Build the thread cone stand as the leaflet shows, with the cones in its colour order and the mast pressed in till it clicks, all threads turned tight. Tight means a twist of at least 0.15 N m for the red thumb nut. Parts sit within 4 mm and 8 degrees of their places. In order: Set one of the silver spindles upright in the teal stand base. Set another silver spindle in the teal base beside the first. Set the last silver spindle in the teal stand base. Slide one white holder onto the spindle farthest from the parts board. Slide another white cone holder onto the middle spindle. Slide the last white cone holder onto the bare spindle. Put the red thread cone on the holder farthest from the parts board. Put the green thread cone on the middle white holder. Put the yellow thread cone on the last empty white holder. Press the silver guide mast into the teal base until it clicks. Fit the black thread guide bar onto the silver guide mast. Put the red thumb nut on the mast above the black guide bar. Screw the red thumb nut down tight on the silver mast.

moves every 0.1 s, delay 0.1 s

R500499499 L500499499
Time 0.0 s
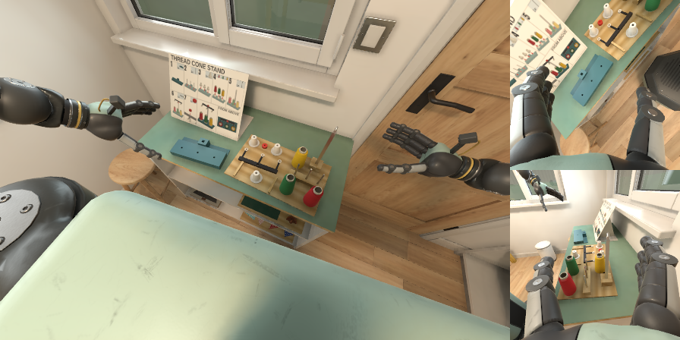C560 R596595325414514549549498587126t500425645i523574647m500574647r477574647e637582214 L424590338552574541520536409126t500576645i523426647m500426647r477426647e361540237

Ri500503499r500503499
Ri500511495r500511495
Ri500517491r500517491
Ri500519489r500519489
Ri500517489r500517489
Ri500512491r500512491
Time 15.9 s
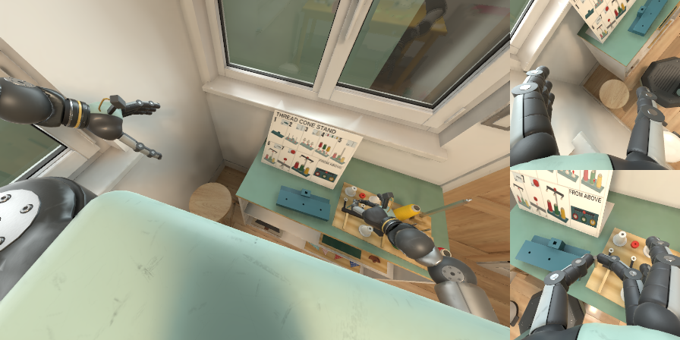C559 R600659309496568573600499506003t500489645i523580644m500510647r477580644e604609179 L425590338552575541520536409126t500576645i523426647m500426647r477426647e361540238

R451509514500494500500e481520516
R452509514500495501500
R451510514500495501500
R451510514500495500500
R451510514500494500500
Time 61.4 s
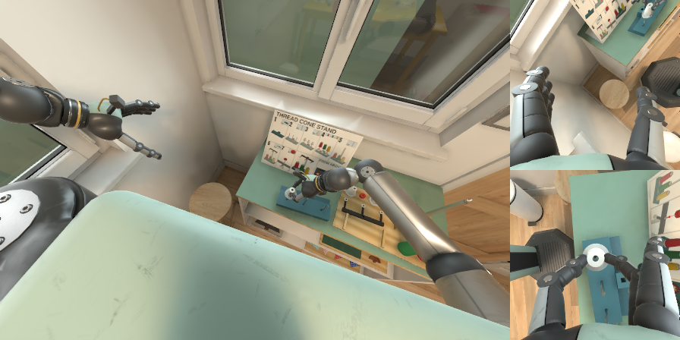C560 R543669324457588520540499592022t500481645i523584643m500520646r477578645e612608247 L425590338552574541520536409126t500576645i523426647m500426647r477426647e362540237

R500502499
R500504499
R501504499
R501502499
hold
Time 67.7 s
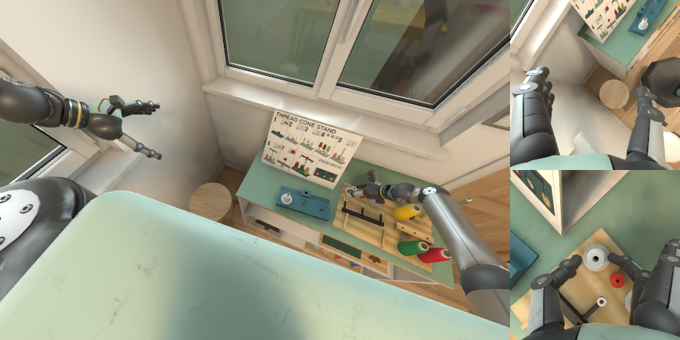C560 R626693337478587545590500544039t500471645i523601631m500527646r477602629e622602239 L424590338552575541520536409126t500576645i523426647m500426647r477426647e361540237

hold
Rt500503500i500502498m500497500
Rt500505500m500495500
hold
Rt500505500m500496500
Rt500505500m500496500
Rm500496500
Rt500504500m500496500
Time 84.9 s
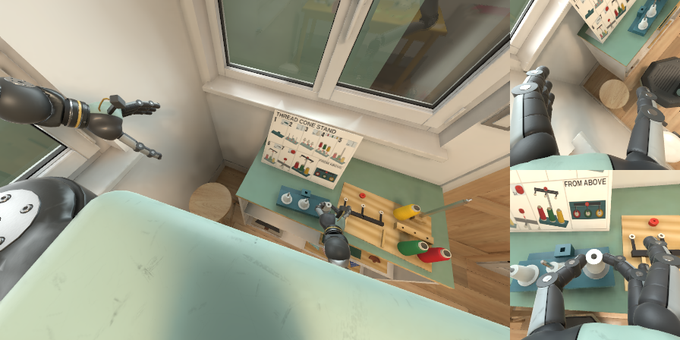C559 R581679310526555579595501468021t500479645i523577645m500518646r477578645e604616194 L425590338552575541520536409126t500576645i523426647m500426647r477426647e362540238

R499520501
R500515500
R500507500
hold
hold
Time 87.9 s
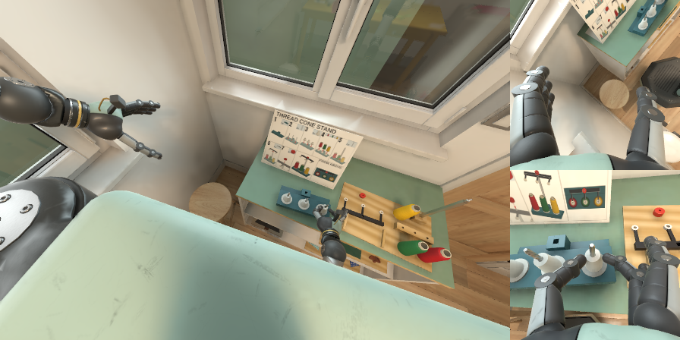C559 R580685309526555580595501468024t500478644i523578645m500519646r477578645e540623181 L425590338552574541520536409126t500576645i523426647m500426647r477426647e362540238

R522475472499492500500t500487501i500516490m500513501r500514492
R532479470499491500500t500488500i500513491m500511500r500513491
R540482472500492500500t500492500i500511492r500510493
R543485476500493501500i500508494m500504500r500508494
R545487479499494501500r500506495
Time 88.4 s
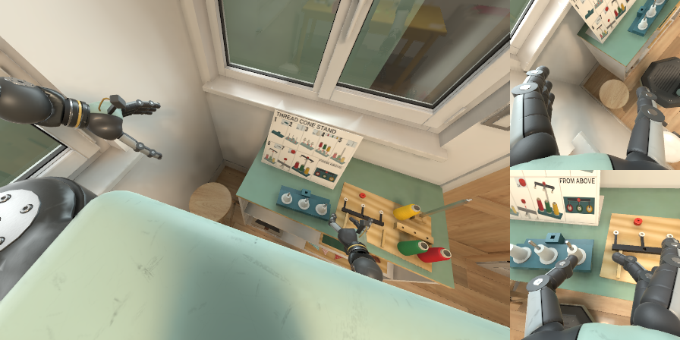C559 R593672296516555582598500480054t500463645i523598633m500535646r477596634e556616166 L425590338553574541520536409126t500576645i523426647m500426647r477426647e362540238

R546488480499494500500
R548489480499495500500
R548490481499495500500i500500499
R548491481499495500500
R548492480499495500500i500501499
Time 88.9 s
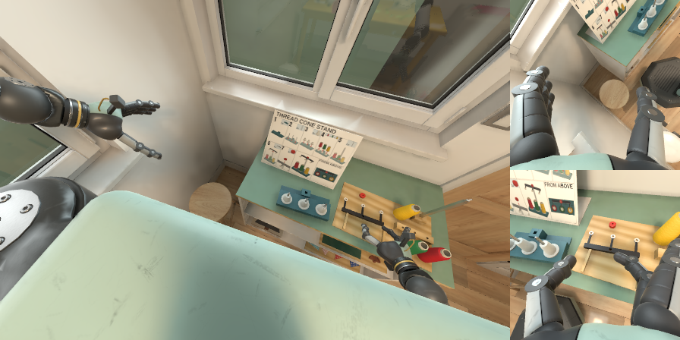C559 R618666284507557582600501491058t500461645i523602630m500537647r477602629e580606160 L425590338553574541520536409126t500576645i523426647m500426647r477426647e362540238

R548493480499495500500i500504496
R547494480499495500500i500504496
R547495480500495500500
R548496479500495500500i500504497
R548498480499495500500
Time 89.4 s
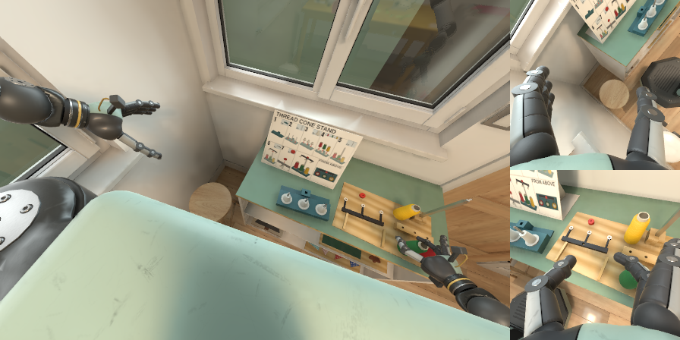C559 R644663273499558581600501500058t500461645i523600632m500537647r477602629e598597160 L425590338552574541520536409126t500576645i523426647m500426647r477426647e361540238

R547500480499495500500i500503497
R547503480499495499500i500501499
R545507481499495499500
R541512484499494500500e539479531
R537516486499494500500
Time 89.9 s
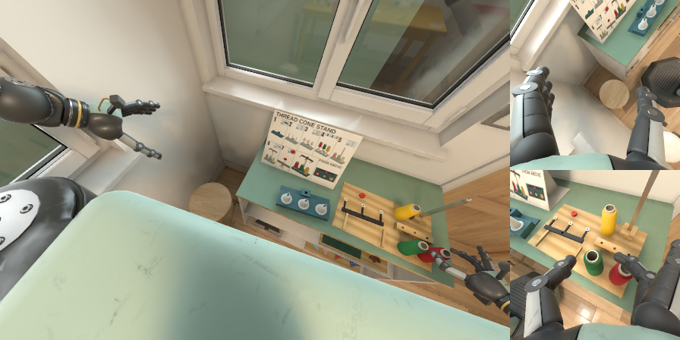C559 R670664262492559580599500510058t500461645i523603629m500537647r477602629e617587169 L424590338552574541520536409126t500576645i523426647m500426647r477426647e361540238

R529516489499496500500
R522516492499497500500
R514513495499497500500
R509508496499498499500
R504504497
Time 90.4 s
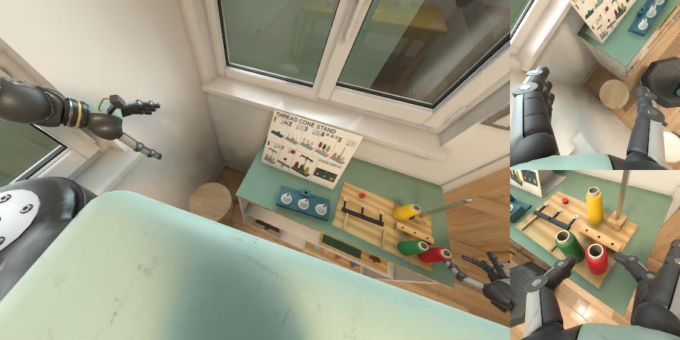C559 R685672257484560579598501519058t500461645i523603629m500537647r477602629e631582189 L424590338552575541520536409126t500576645i523426647m500426647r477426647e361540238

hold
hold
hold
hold
hold
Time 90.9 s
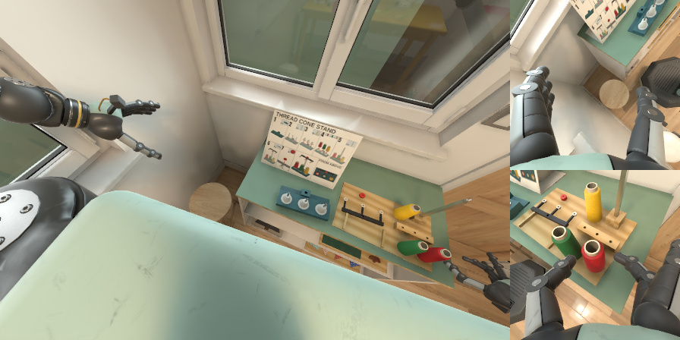C559 R686673256484561578598500520058t500461645i523603629m500537647r477602629e632582192 L424590338552575541520536409126t500576645i523426647m500426647r477426647e361540238

hold
hold
R498500500
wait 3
R497506503
R494514507499500499500
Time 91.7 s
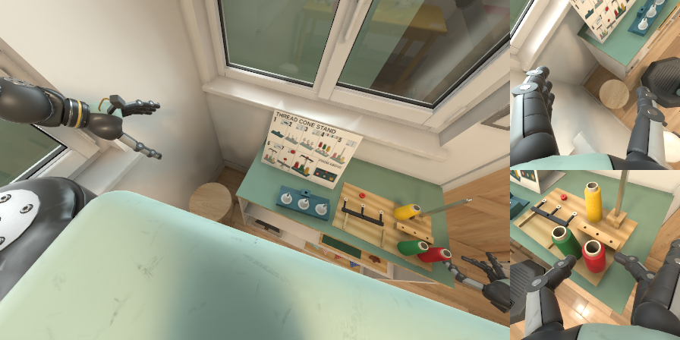C559 R686674256484561578598500520058t500461645i523603629m500537647r477602629e632582192 L424590338552575541520536409126t500576645i523426647m500426647r477426647e361540238

R494519511
R495519513
R496515511
R498510508
R499504503
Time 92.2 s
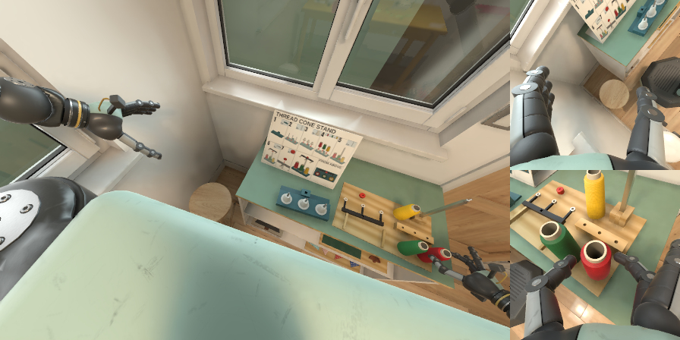C559 R683683262485561577598499520058t500461645i523603629m500537647r477602629e631588198 L424590338552575541520536409126t500576645i523426647m500426647r477426647e361540238

R499501500
hold
hold
Rt500502500m500498500
Rt500505500m500495500
hold
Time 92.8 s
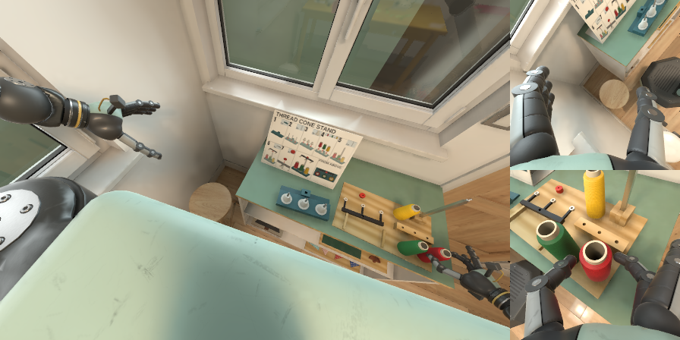C559 R683684263485562577598499520055t500463645i523603629m500535647r477602629e631589199 L424590338552575541520536409126t500576645i523426647m500426647r477426647e361540238

Rt500505500m500495500
Rt500505500m500495500
Rt500505500m500495500
Rt500505500m500499500
Rt500505500
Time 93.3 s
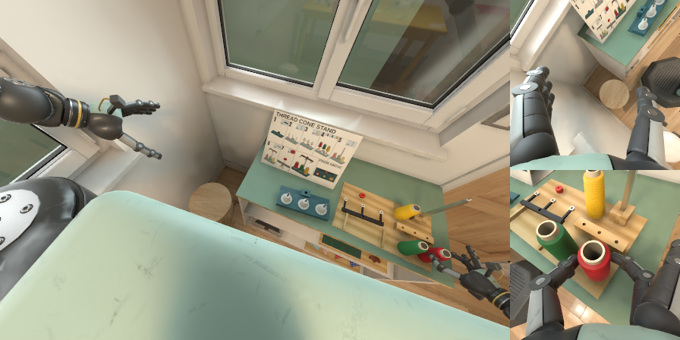C559 R683684263485562577598499520044t500468645i523603629m500530647r477602629e631589200 L424590338552575541520536409126t500576645i523426647m500426647r477426647e361540238

Rt500504499i500498502m500491498r500499501
Rt500508498i500494505m500482495r500496504
Rt500512496m500475492r500494505
Ri500494505m500477493r500494505
Rt500514496i500494505r500494505
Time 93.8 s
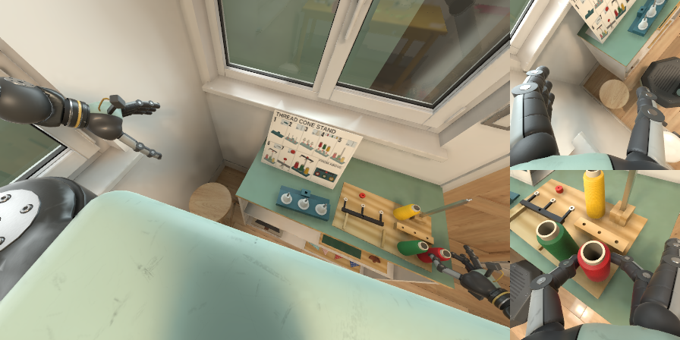C559 R683684263485562577598499520041t500470645i523598633m500528646r477598633e631589200 L424590338552575541520536409126t500576645i523426647m500426647r477426647e361540238

Ri500494505r500494505
Ri500493505r500493505
hold
hold
R499489500i500496502r500495503
